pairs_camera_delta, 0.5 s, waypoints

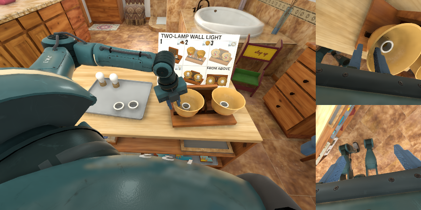R 333 109 214, 0 66 75, 79 46 -40, 110. L 70 -1 537, 25 57 78, 93 -35 -4, 26. Base. Head 38 49. Camera 516, 0 -66 -75

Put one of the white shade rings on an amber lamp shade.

R: position x=+0 y=+0 z=+0 | L: position x=-72 y=-28 z=-11 rotation rx=-1.2 ry=-6.5 rz=-3.4 grip=+18 | base forward=+0 left=+0 turn_left=+0.0
